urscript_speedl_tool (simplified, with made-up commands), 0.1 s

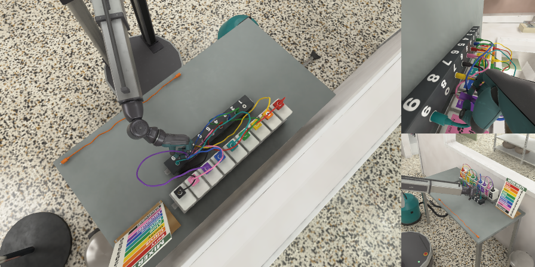R -34 860 147, 41 60 -69, 86 0 51, 0, tips 18 35 105, 19 59 105, 7 32 69, -8 29 64, -17 31 56. Base. Camera 948, 2 96 27, 100 -2 0

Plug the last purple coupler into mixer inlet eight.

speedl(in_tool([0.000, 0.000, 0.000, 0.00, 0.00, 0.00]), a=5)
rq_move(254)
set_thumb([0.000, 0.000, 0.000])
set_index([0.000, 0.000, 0.000])
set_middle([0.000, 0.000, 0.000])
set_ring([0.000, 0.000, 0.000])
set_little([0.000, 0.000, 0.000])
set_base([0.000, 0.000, 0.00])
